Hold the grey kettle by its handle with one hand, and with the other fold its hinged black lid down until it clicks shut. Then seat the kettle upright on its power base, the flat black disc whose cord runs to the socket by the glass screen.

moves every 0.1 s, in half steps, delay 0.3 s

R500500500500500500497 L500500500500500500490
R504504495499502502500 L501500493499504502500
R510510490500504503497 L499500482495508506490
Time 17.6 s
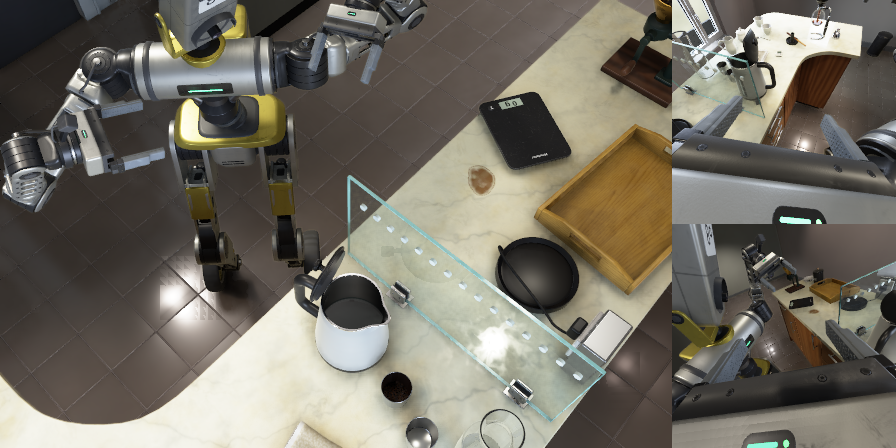C560 R414731435586522546546504411110e337779435 L498740474468551420414520547110e537770555

R521518481499508504500 L501498467491514511500
R527526473498512506497 L501498454489522514491
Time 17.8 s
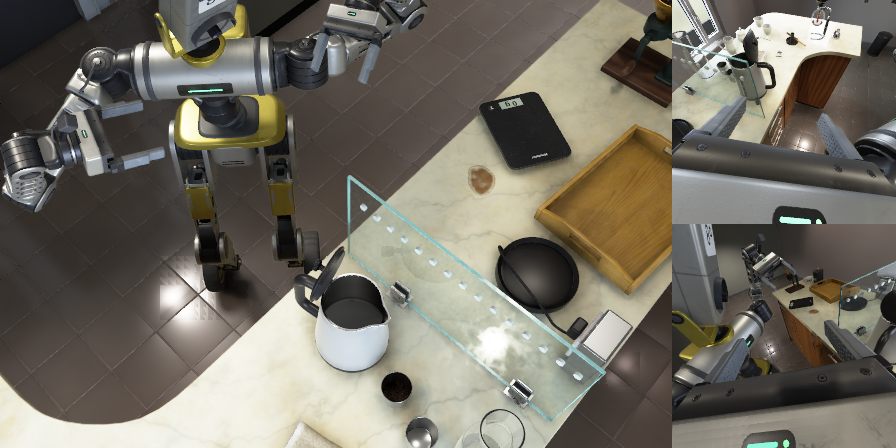C560 R414731435586522545546504411107e337779435 L498740474467550420414519548100e537770555

R535532466498516509500 L501496442488526518500
R539538462498518512497 L500496436488528518490
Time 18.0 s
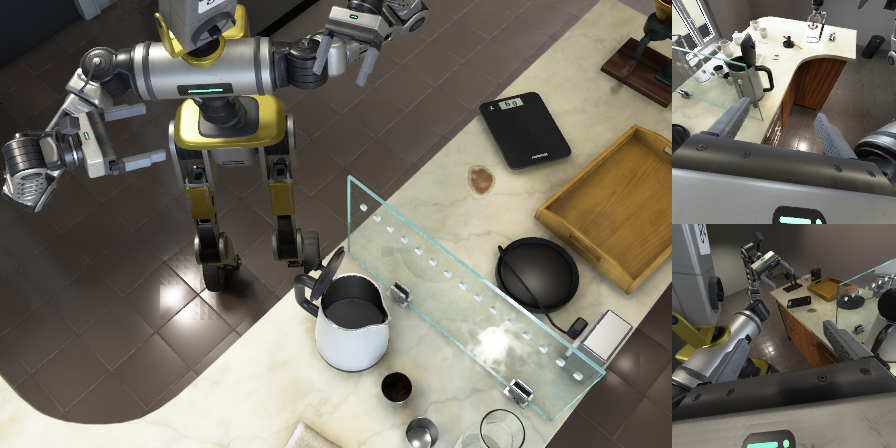C560 R416732434587523544544505410104e337779435 L497740472463548420415518550090e538771554

R544542458497520510500 L500494430488528518500
R548548454496522512496 L501494423486530520490
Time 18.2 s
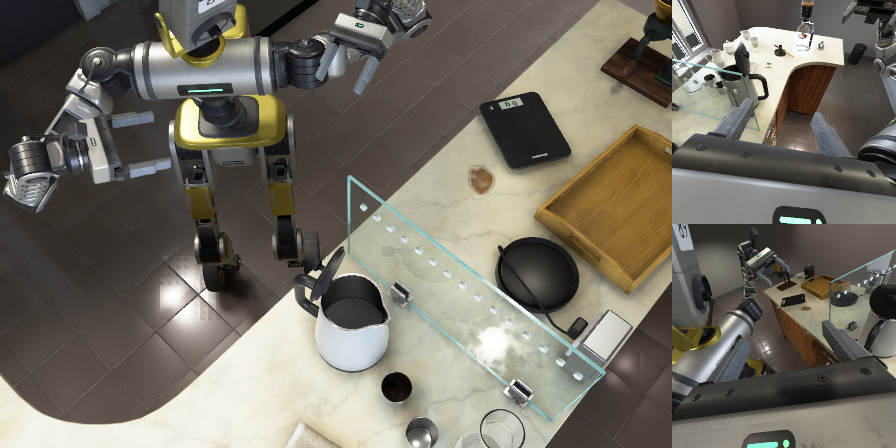C560 R420736430589527538538505408101e337780435 L498739465451540423420515559081e541773550

R556556447497526513500 L501494413489530520500
R565562442499530514497 L501494403493528518490
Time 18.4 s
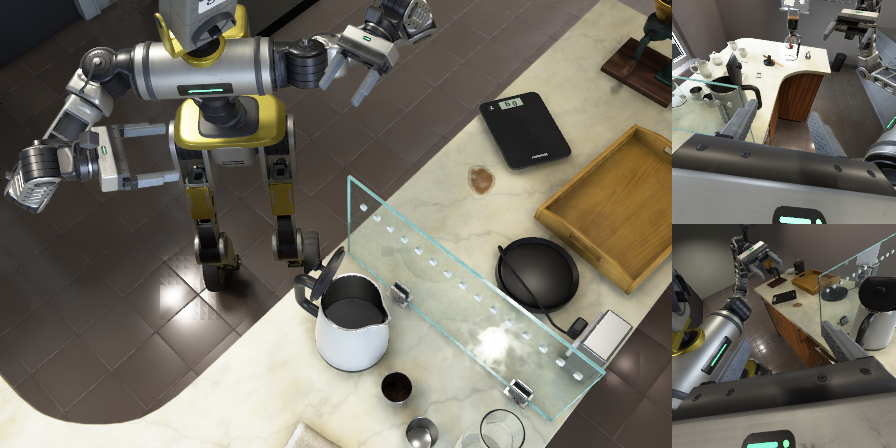C560 R424740425590531531531505405098e338780434 L498739457440533427426512566071e544773545

R569568440497534516500 L496496397498524512500
R571570441497534516497 L495498395503518505490
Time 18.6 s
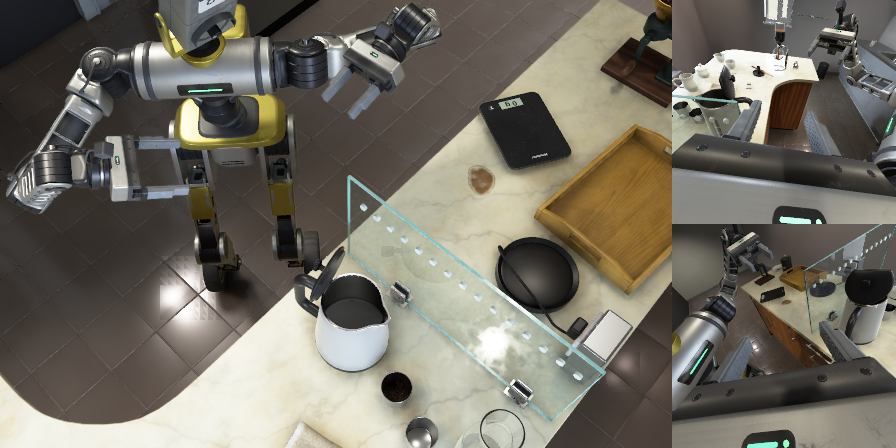C560 R429745421591534525525505403094e339780434 L498738451432527432432511572061e546773542

R569570443496534515500 L492498398511510499500
R573570446497536513497 L491500400518504491490
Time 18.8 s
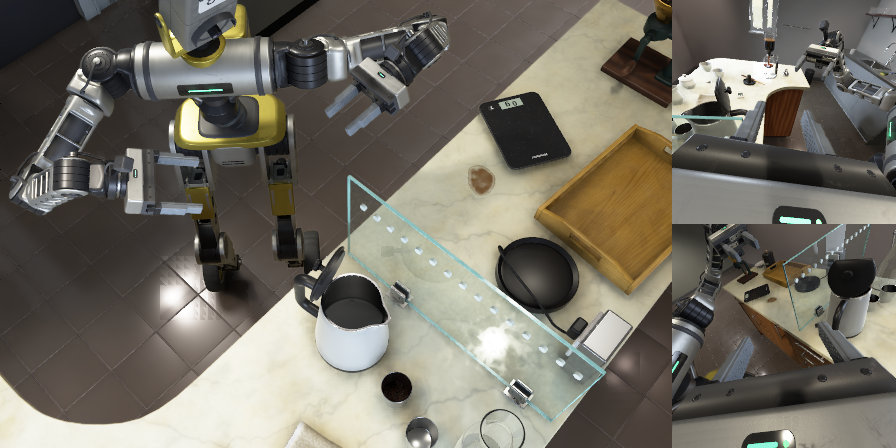C560 R438753413591541512510506401091e341780433 L497738437423521440441508580051e552768528

R569566450498534512500 L491498410521496484500
R562560458500530510497 L489500422525490479491
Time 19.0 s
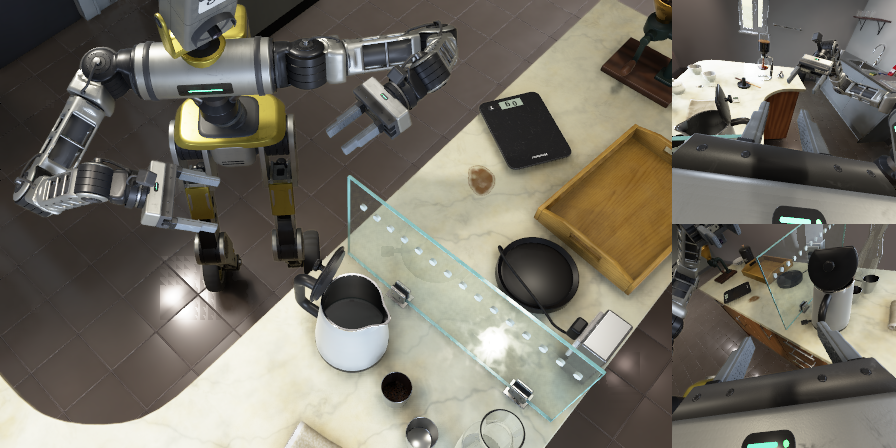C560 R443759409589545503501505400088e343780432 L497737429420522444444506583041e553766522

R552552468499526507500 L489500437526486477500e485466411
R544546474499524507497 L490500448525486476490e479456421
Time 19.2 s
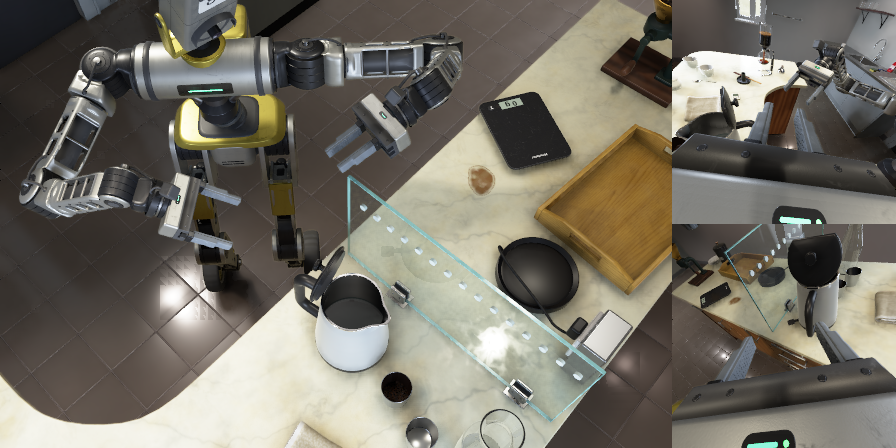C560 R453768402586550489485504401085e349779430 L495738416421532447445501583031e554761503

R537540476501520506500 L491500457525484476500
R535534479499518504497 L493502461525484476488
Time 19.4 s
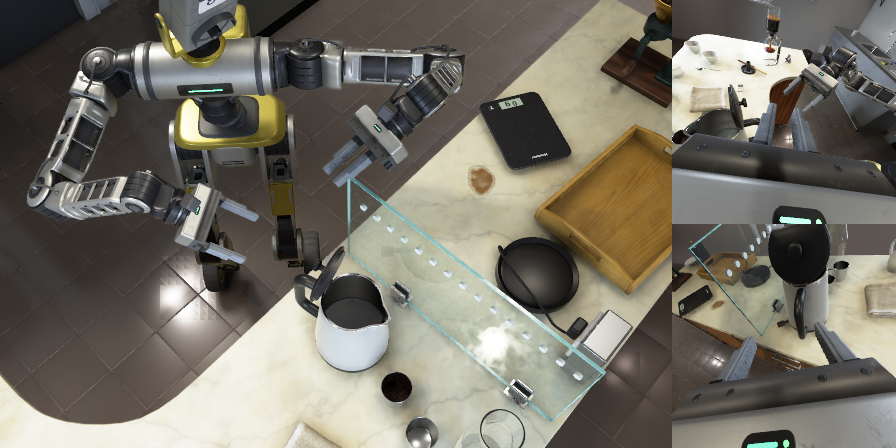C560 R457773399584552483478503403082e351779430 L494738411425541448442499582022e554759497

R531532484499516504500 L494502467523484475500
R529528487500514503496 L493502471523484475500
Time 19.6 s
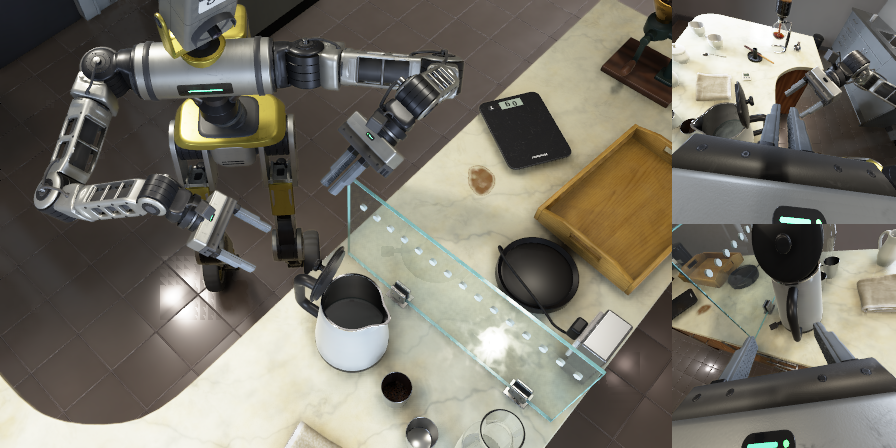C560 R462777396581554476470502405079e355780429 L494738405432552448438497578012e552755489

R527526489500514503500 L492500475523484475500
R526526487500514503497 L493500477523484475500
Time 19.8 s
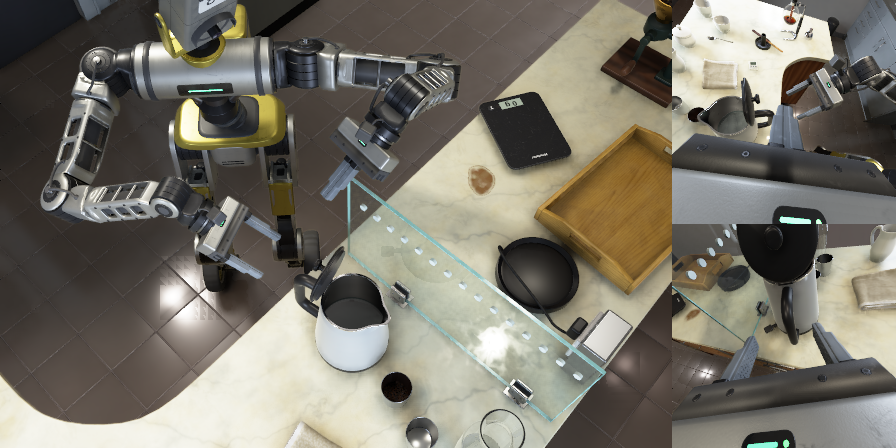C560 R466782394577555469463501407076e360780428 L493738401442565450432496573000e547748479

R524522489499512502500 L495500481522484476500
R522522492499510502497 L495502483522484476500
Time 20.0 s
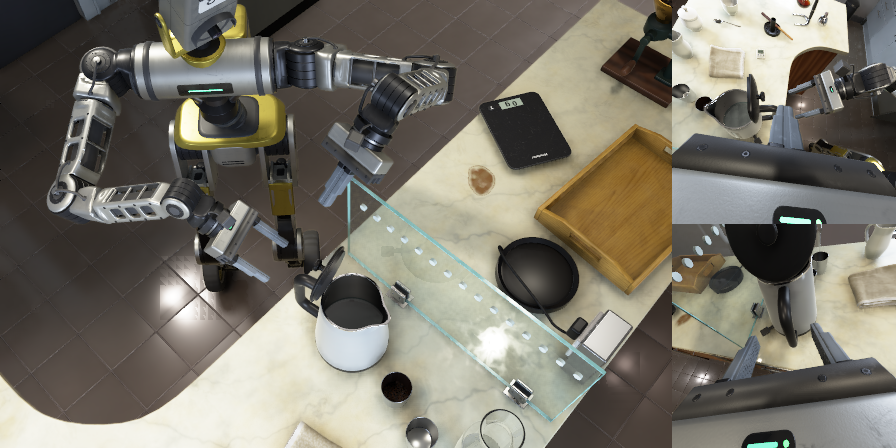C560 R469785393575556466458501409072e363781428 L492738398451574453427496569000e543744473

R516518493499508502500 L494500488519486480500
R512512494502506501500 L495500491513490484500
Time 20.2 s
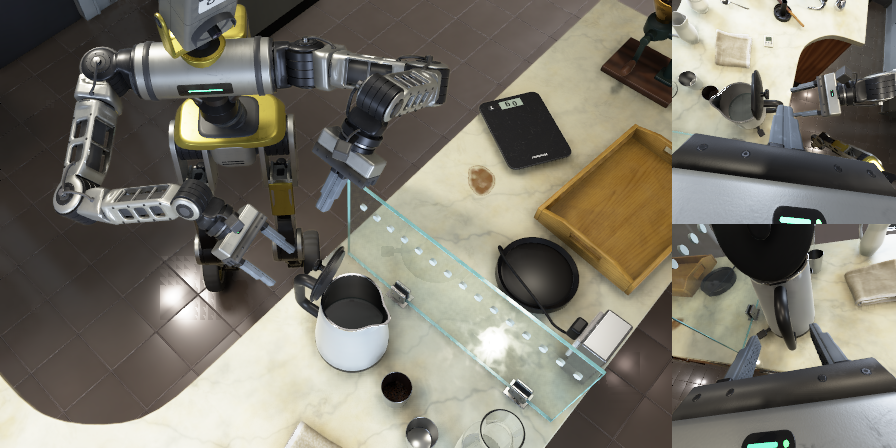C560 R471787392574557463455501411069e365781428 L491738396459580456424497565000e541741471

R507508498502504501500 L498500493508494491500
hold
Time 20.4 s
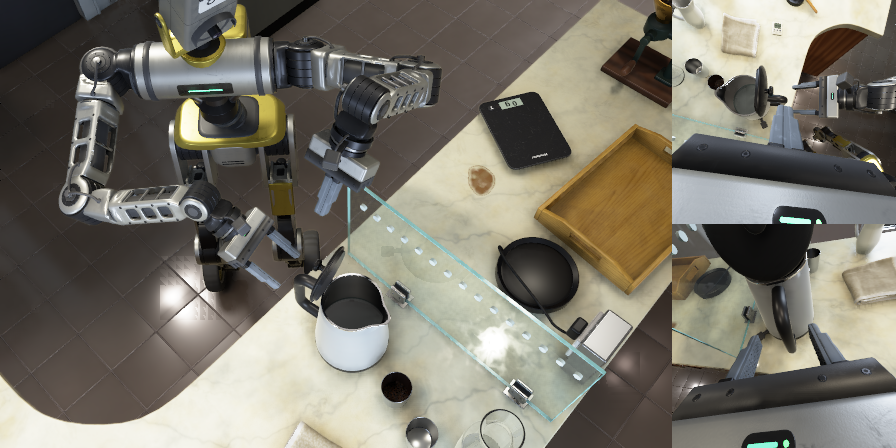C560 R474789391572557460451500413066e368782428 L491738394470587462420498560000e534735465

L500500500
hold
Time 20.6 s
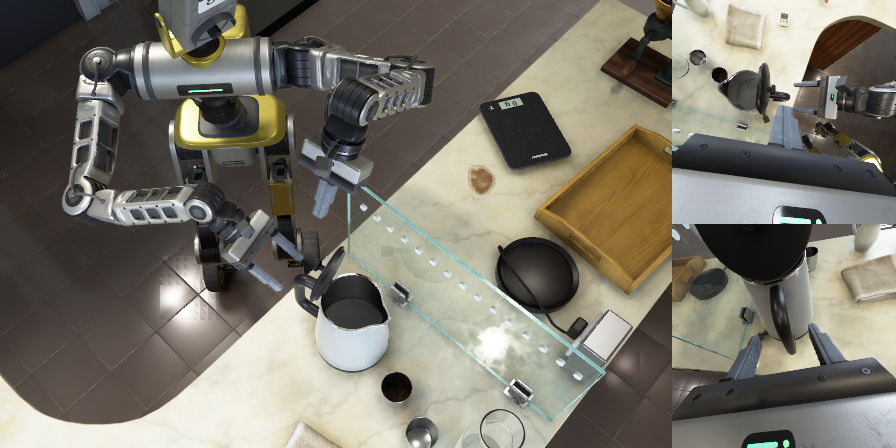C560 R474790390571557459450501414066e369782428 L490738394474589463418500558000e533734464

R500500500500500500495
R508506493
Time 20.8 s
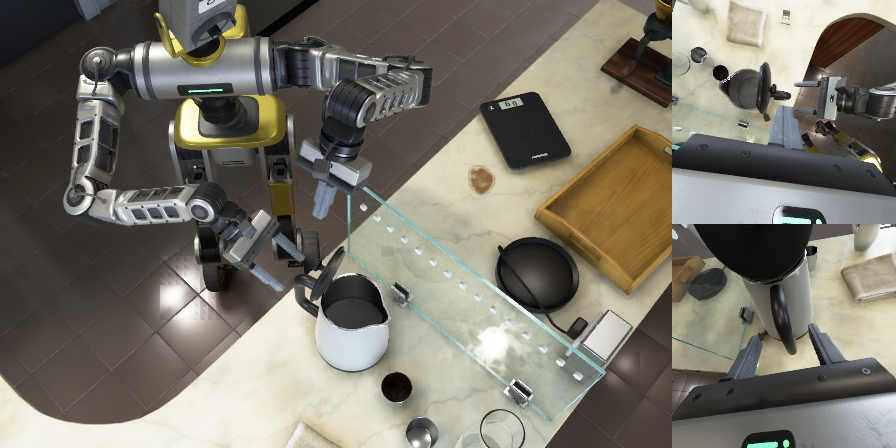C560 R475790390571558459450500414066e369782428 L490738393475590464418500557000e532733463

R521518486
R539530477
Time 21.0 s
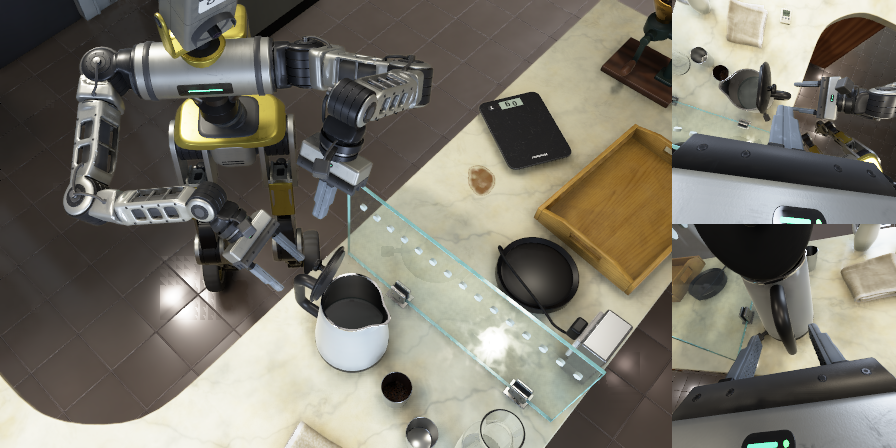C560 R475790390571558459450500414061e369782428 L490738393475590464418500557000e532733463

R552540470
R554542469
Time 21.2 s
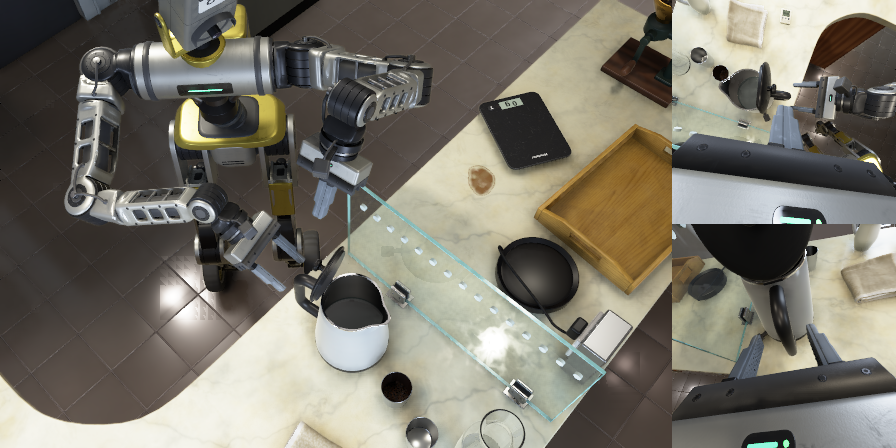C560 R476791389571558459450500414061e370782428 L490738394475590464418500557000e532733463

R544536474
R534526481
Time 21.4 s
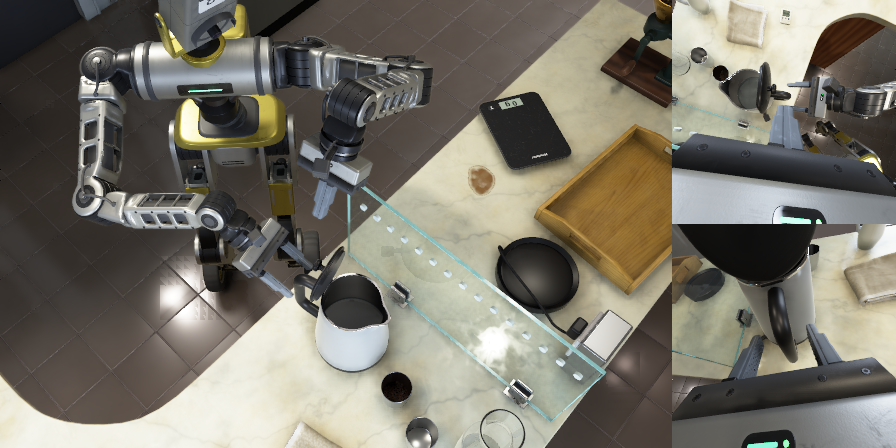C560 R482796386571558459450500414061e377783429 L490738393475590464418500557000e532733463

R524520486
R515512491
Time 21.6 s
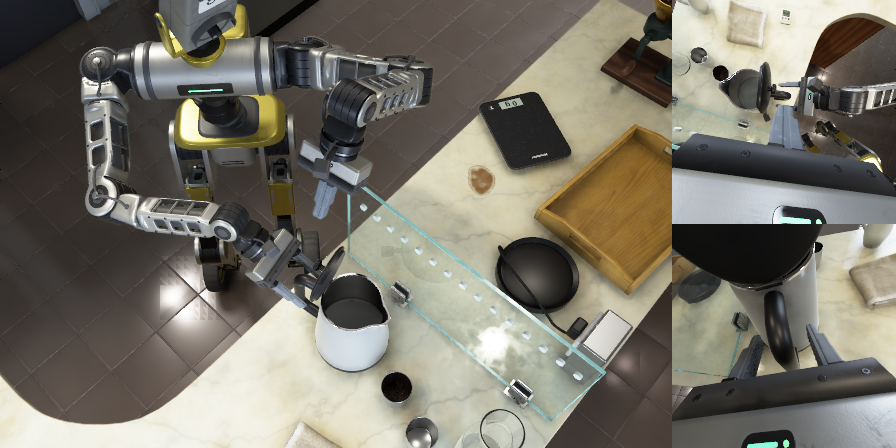C560 R487800383571558459450500414061e382784430 L490738393475590464418500557000e532733463

hold
hold
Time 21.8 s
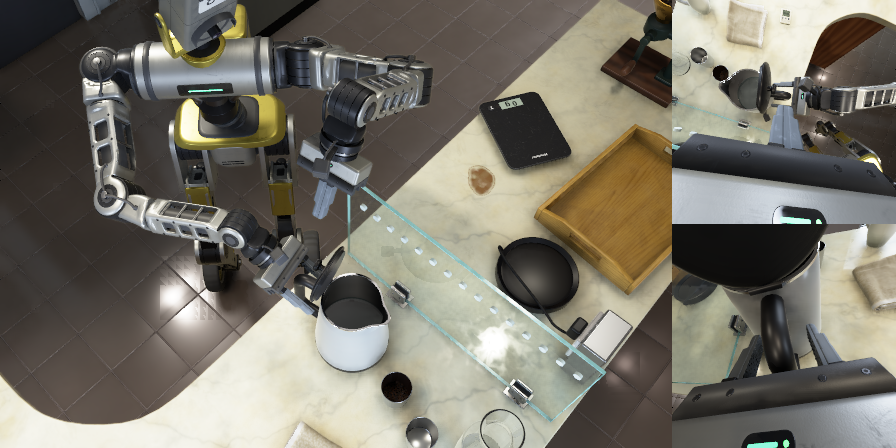C560 R490802381571558459450500414061e385784430 L490738393475590464418500557000e532733463

R497500500498502499472
R500500500
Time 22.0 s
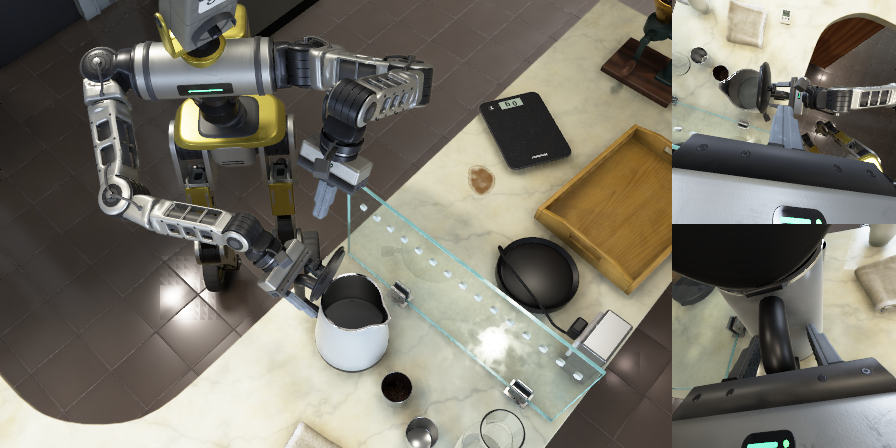C560 R491803381571558459450500414061e386784430 L490738393475590464418500558000e532733463

R500500500500500500500
hold
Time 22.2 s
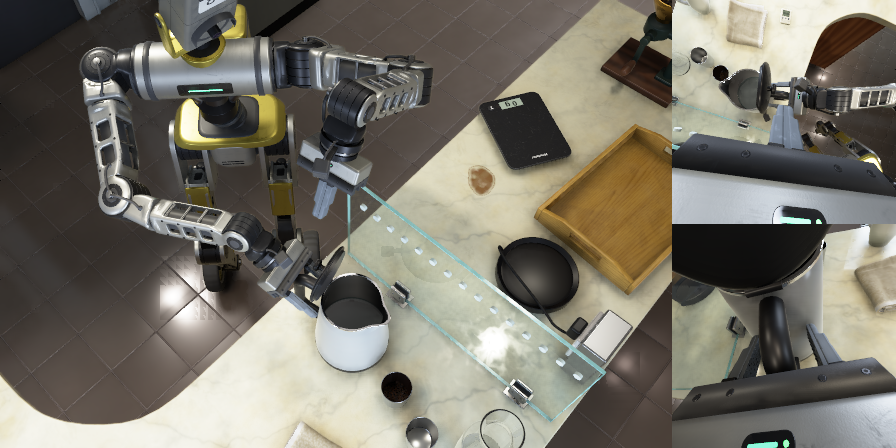C560 R491803381571557458449500414061e386784431 L490738393474590464418500558000e532733463

hold
R501500498500500500467
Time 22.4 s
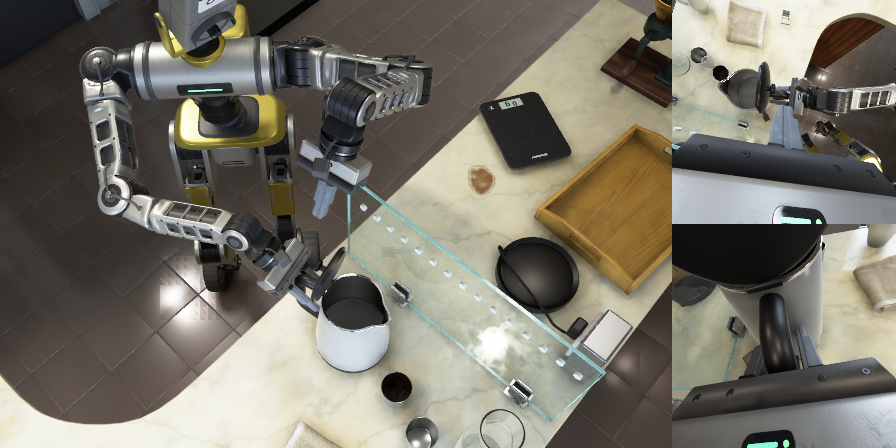C560 R490803381571557458449500414033e386784431 L490738394475590464418500558000e532733463

hold
hold
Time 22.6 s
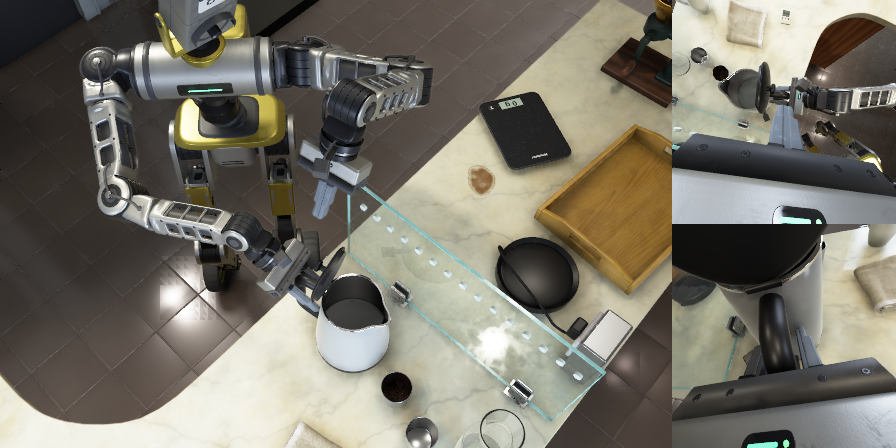C560 R490803381571557459449500414033e386784430 L490738394475590464418500558000e532733463

hold
L496518492
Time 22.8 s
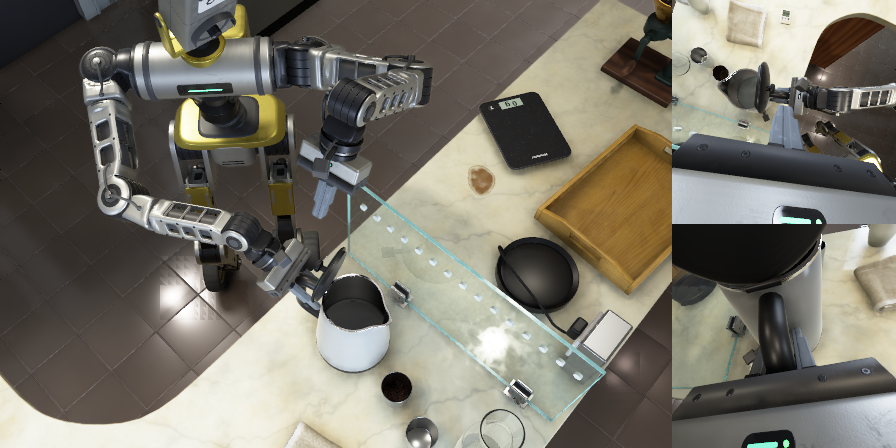C560 R490803381571557459449500414023e386784430 L490738394475590464418500558000e532733463

L490540484
L485564475
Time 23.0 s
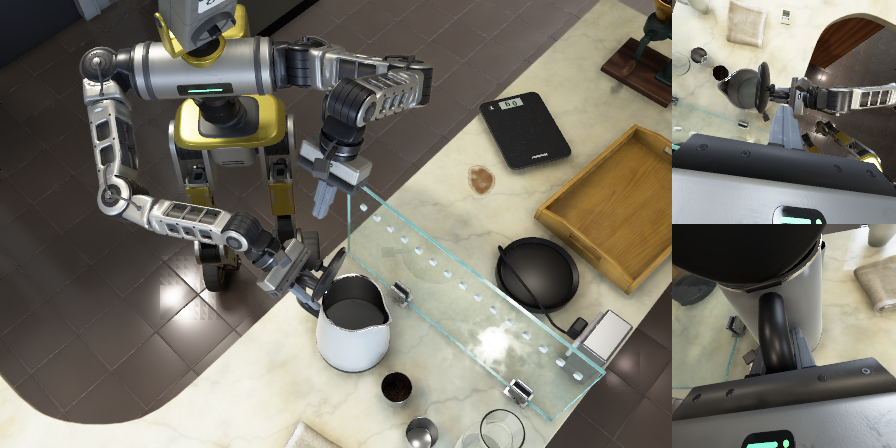C560 R490803381571557459449500414023e386784430 L490738394475590464418500558000e532733463

L484574469
L481582466
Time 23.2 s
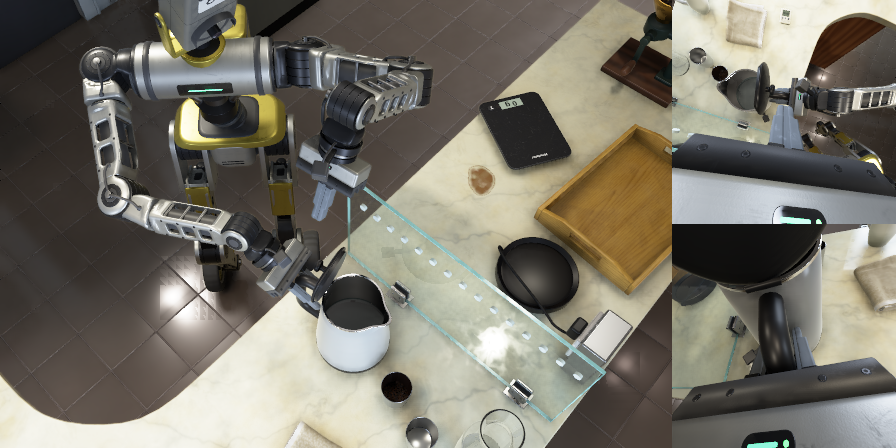C560 R490803381571557459449500414023e386784430 L489742392475590464418500558000e532735463

L484578466
L507558462501502498500
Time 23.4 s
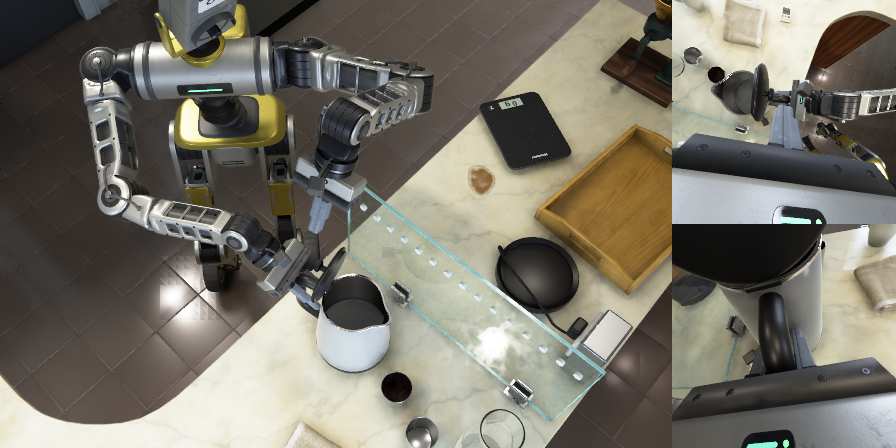C560 R490803381571557459449500414023e386784430 L488748390475590464418500558000e533737462

L537534455503500497500
L559522453505500497500
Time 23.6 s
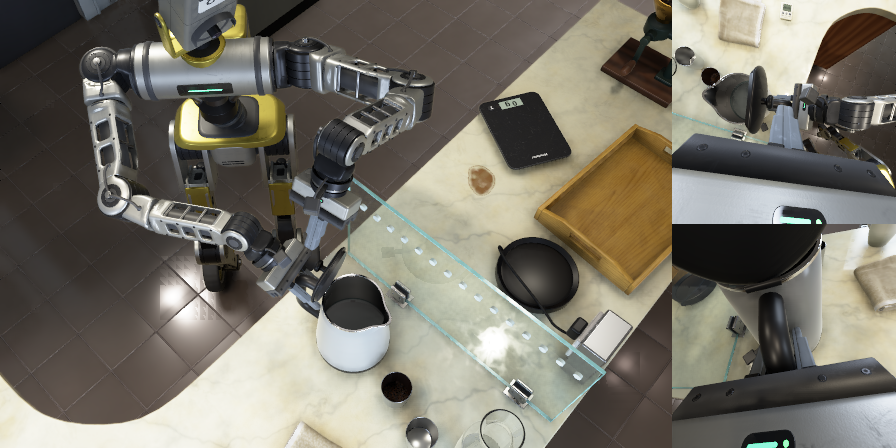C560 R490803381571557459449500414023e386784430 L485759385475590464418500558000e533742460

L569524453507500495500
L568536457507500495500
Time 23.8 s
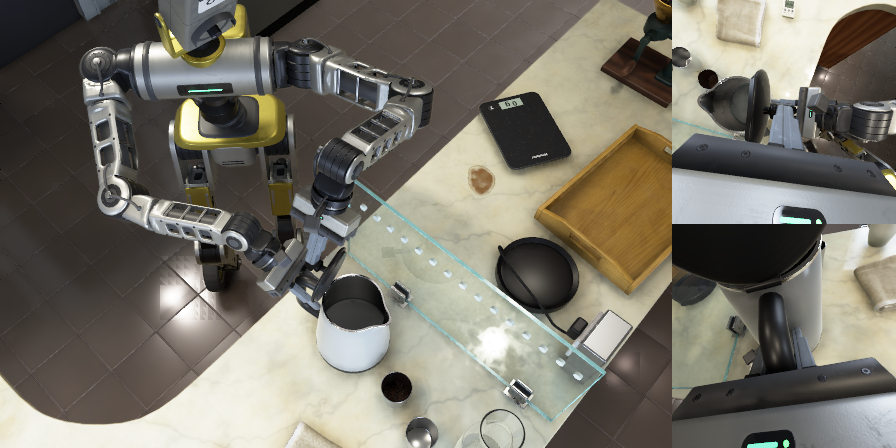C560 R490803381571557459449500414023e386784430 L487762382475590465419500558000e533743459

L560548464507500495500
L547550471
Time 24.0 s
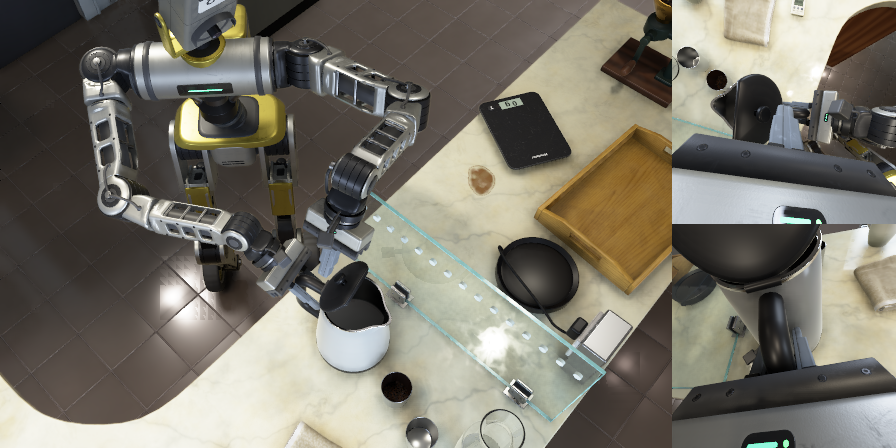C560 R490803381571557459449500414023e386784430 L496765376477592468418500558000e530744456

L532544480503500497500
L517542488
